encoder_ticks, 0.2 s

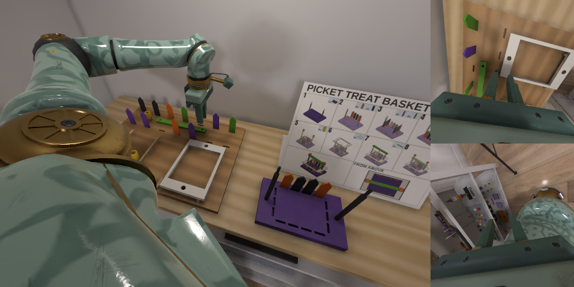R joints -2 46 -80 66 -98 -37 77, 147 -298 538, 54 37 -76, -69 -32 -65, 34. L joints 75 90 -75 107 -123 101 -69, 373 497 968, -1 0 -100, -82 -58 1, 20. Torso joints 334. Base. Head 54 47. Camera 114 65 1370, 41 55 -73, 81 -59 0
2030,2568,1140,2796,929,1627,2928,34,2902,3073,1196,3266,650,3194,1266,20,334,0,0,2048,2660,2580

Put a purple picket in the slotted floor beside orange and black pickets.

2030,2568,1140,2796,929,1628,2928,34,2879,3107,1187,3217,677,3155,1196,20,334,0,0,2048,2659,2580
